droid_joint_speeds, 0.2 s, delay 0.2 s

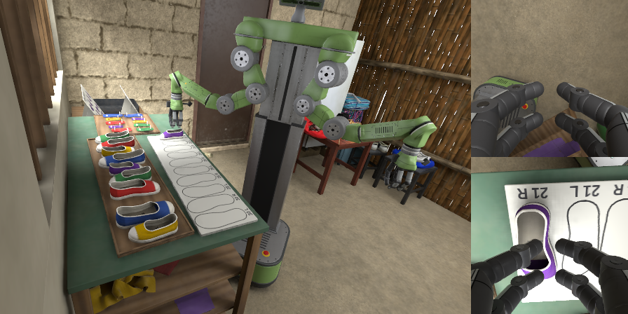R joints 89 -32 78 62 127 141 -12, 96 -554 881, 3 1 -100, 65 76 3, 12, tips 19 -14 147, 18 14 147, -18 14 147, -18 -14 147. L joints 72 -24 81 59 115 154 -122, 199 564 930, 0 0 -100, 96 27 0, 12, tips 18 15 147, 18 -14 147, -18 -14 147, -18 14 147. Torso joints 713. Base. Camera 1307 214 1420, -85 -27 -44, -36 92 13

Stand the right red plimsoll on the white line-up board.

[-0.50, 0.72, -0.39, -0.34, 0.02, -0.03, 0.47, 0.91, 0.000, 0.000, 0.000, 0.000, 0.000, 0.000, 0.000, 0.000, 0.000, 0.000, 0.000, 0.000, 0.00, 0.01, -0.01, 0.00, 0.00, 0.00, 0.00, 0.90, 0.000, 0.000, 0.000, 0.000, 0.000, 0.000, 0.000, 0.000, 0.000, 0.000, 0.000, 0.000, 0.000, 0.000, 0.000, 0.00]
